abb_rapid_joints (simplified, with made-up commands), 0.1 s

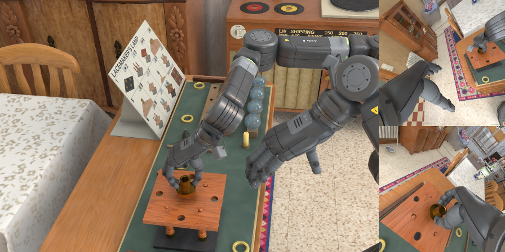R joints 94 12 -94 81 59 -77 76, 567 16 192, -1 0 -100, 100 -4 -1, 33, tips 15 23 124, 24 71 125, 7 71 125, -10 40 66, -21 39 60. L joints 115 59 -68 117 90 -104 57, 380 246 432, 0 0 -100, -100 0 0, 96, tips 15 12 123, 21 -106 124, 4 -106 125, -13 -107 122, -28 -104 102. Torso joints 367. Base. Camera 545 818 994, 0 -79 -61, -100 4 -6
T_ROB_R: MoveAbsJ [94.1,12.0,-93.7,81.4,58.6,-77.3,76.2], v10, fine, tool0;
T_ROB_R: g_MoveTo 33.0;
T_ROB_R: Set_thumb [14.9,22.7,124.4];
T_ROB_R: Set_index [23.8,70.5,125.1];
T_ROB_R: Set_middle [6.6,70.8,124.9];
T_ROB_R: Set_ring [-9.9,40.0,65.9];
T_ROB_R: Set_little [-21.1,39.1,59.6];
T_ROB_L: MoveAbsJ [115.4,59.1,-67.6,117.1,90.1,-103.7,56.9], v10, fine, tool0;
T_ROB_L: g_MoveTo 96.0;
T_ROB_L: Set_thumb [15.1,12.0,123.1];
T_ROB_L: Set_index [21.1,-105.7,124.2];
T_ROB_L: Set_middle [4.0,-106.2,125.3];
T_ROB_L: Set_ring [-12.5,-106.9,121.5];
T_ROB_L: Set_little [-28.1,-104.4,102.2];
Set_torso [367.3];
Set_base [0.0,0.0,0.0];

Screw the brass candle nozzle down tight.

T_ROB_R: MoveAbsJ [94.1,11.9,-93.7,81.3,58.7,-77.3,76.2], v10, fine, tool0;
T_ROB_R: g_MoveTo 25.2;
T_ROB_R: Set_thumb [14.9,27.7,124.3];
T_ROB_R: Set_index [23.7,64.5,125.1];
T_ROB_R: Set_middle [6.6,63.8,124.9];
T_ROB_R: Set_ring [-9.9,40.1,65.4];
T_ROB_R: Set_little [-20.8,39.0,59.7];
Set_base [0.0,-0.1,0.0];
